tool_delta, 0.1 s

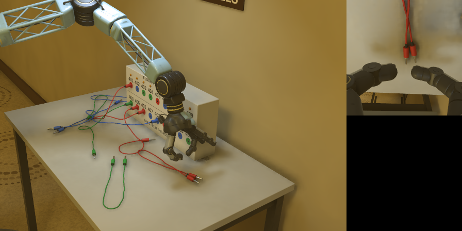R 66 795 1315, 21 96 -17, 75 -5 66, 21, tips 0 -23 158, 30 124 157, 0 21 160, -30 125 157. Base. Camera 888, 1 43 90, 100 -3 0

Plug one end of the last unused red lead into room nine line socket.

R502508513499499499499t500500500i500500500m500500500r500500500 B500500500
